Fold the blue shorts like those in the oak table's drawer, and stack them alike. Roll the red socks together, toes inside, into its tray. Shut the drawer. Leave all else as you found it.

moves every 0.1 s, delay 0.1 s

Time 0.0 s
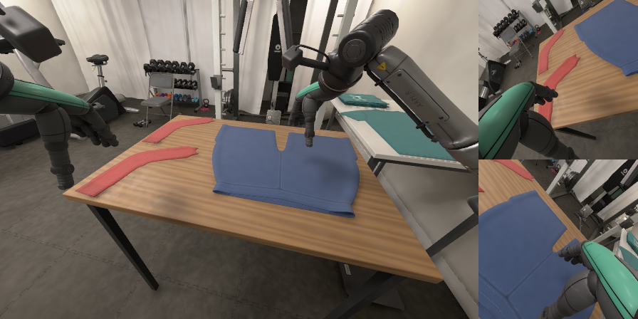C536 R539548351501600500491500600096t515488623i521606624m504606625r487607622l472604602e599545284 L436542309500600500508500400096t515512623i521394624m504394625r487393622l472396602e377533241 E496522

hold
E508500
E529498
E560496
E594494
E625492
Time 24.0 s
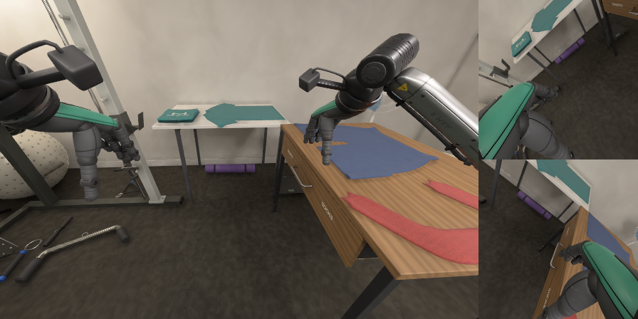C531 R548549347501600500499500600096t515488623i521606624m504606625r487607622l472604602e603547275 L442543313500600500501500400096t515512623i521394624m504394625r487393622l472396602e379534249 E500517

B526517500
B522514500
B518511500
B513507501
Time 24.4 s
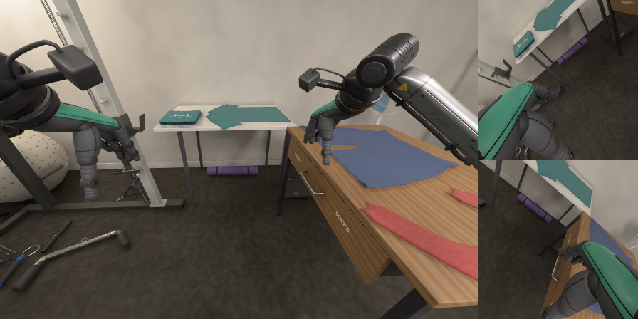C531 R548549347501600500499500600096t515488623i521606624m504606625r487607622l472604602e603547275 L442544313500600500501500400096t515512623i521394624m504394625r487393622l472396602e379534249 E500517

B507504501
B503502500
B503501499
B506502498
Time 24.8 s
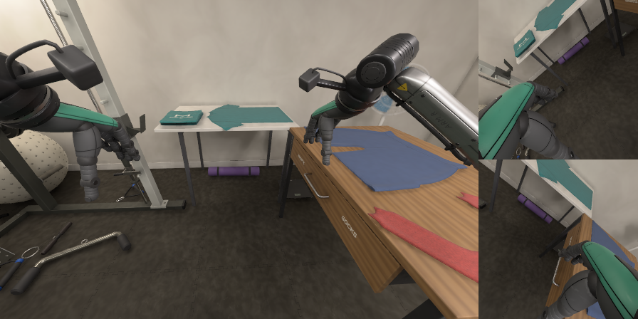C531 R548549348501600500499500600096t515488623i521606624m504606625r487607622l472604602e603547276 L442543313500600500501500400096t515512623i521394624m504394625r487393622l472396602e378535250 E500517

B510503497
B513504496
B517504495
B520505494
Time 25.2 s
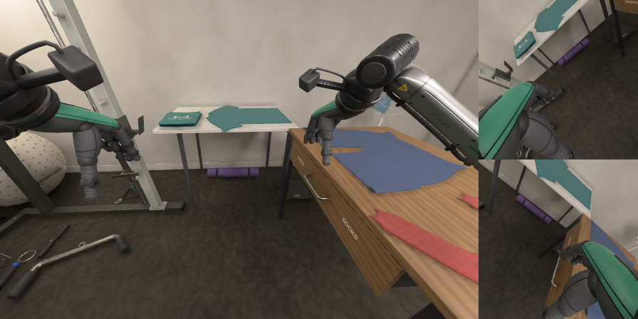C531 R548549347501600500499500600096t515488623i521606624m504606625r487607622l472604602e603547276 L442543313500600500501500400096t515512623i521394624m504394625r487393622l472396602e378535251 E500517

B524506493
B527507492
B530508491
B532509490
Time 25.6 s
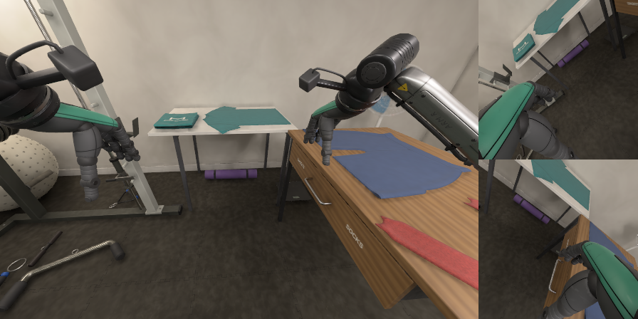C531 R548549347500600500499500600096t515488623i521606624m504606625r487607622l472604602e603547276 L442543313500600500501500400096t515512623i521394624m504394625r487393622l472396602e378535250 E500517

B535510489
B537510489
B539510488
B540510488
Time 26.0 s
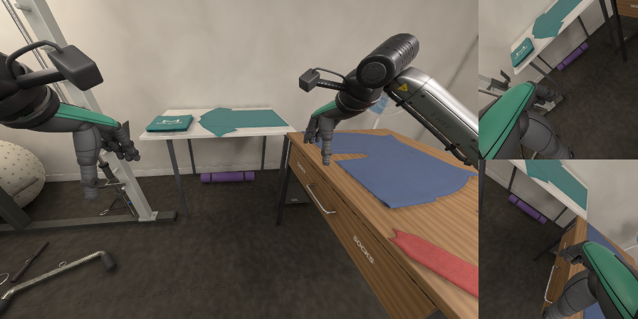C531 R548549347501600500499500600096t515488623i521606624m504606625r487607622l472604602e603547276 L442543313500600500501500400096t515512623i521394624m504394625r487393622l472396602e378535250 E500517

B542511487
B543512487
B544512487
B544512487
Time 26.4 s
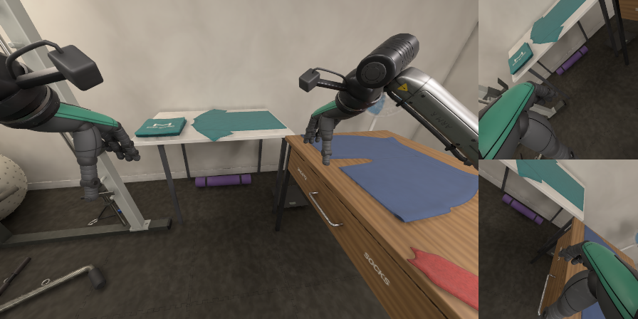C531 R548549347500600500499500600096t515488623i521606624m504606625r487607622l472604602e602547277 L442543313500600500501500400096t515512623i521394624m504394625r487393622l472396602e378535252 E500517

B544511487
B544511487
B543511487
B542511487
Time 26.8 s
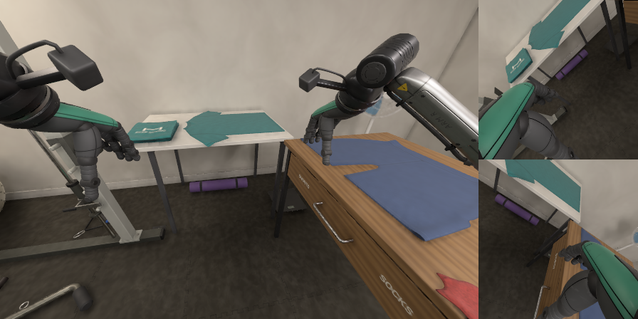C531 R548549347500600500499500600096t515488623i521606624m504606625r487607622l472604602e603547277 L442543313500600500501500400096t515512623i521394624m504394625r487393622l472396602e378535252 E500517

B541511487
B539511488
B537510489
B535509489
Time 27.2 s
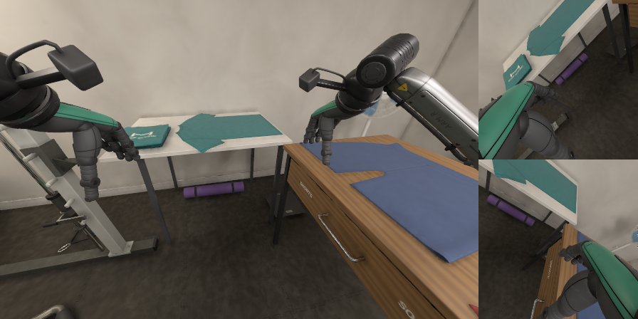C531 R548549347501600500499500600096t515488623i521606624m504606625r487607622l472604602e603547277 L442543313500600500501500400096t515512623i521394624m504394625r487393622l472396602e378534252 E500517

B534509490
B531509491
B528508492
B524506492
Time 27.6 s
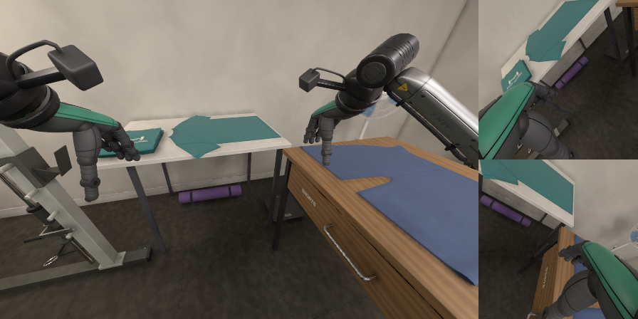C531 R548550347500600500499500600096t515488623i521606624m504606625r487607622l472604602e603547276 L442543313500600500501500400096t515512623i521394624m504394625r487393622l472396602e378534251 E500517

B521505493
B518505495
B514504496
B511503497
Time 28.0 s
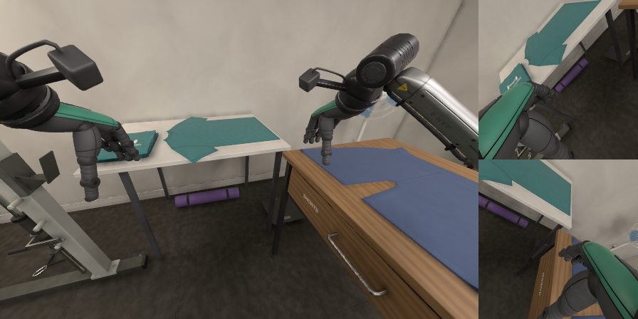C531 R548549347500600500499500600096t515488623i521606624m504606625r487607622l472604602e602547276 L442543313500600500501500400096t515512623i521394624m504394625r487393622l472396602e378535250 E500517

B507502498
hold
B502504495
B504511485
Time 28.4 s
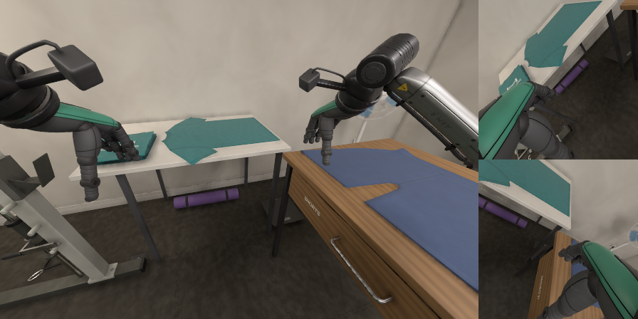C531 R548549347500600500499500600096t515488623i521606624m504606625r487607622l472604602e603547276 L442543313500600500501500400096t515512623i521394624m504394625r487393622l472396602e378535250 E500517

B507521472
B510530459
B514539448
B517546438
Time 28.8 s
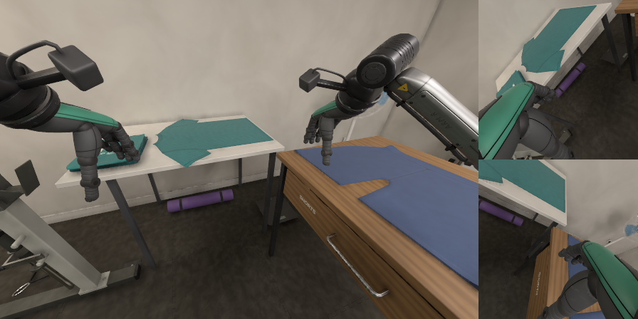C531 R548549347500600500499500600096t515488623i521606624m504606625r487607622l472604602e602547274 L442543313500600500501500400096t515512623i521394624m504394625r487393622l472396602e377535253 E500517

B520552430
B522556423
B523559419
B523561418
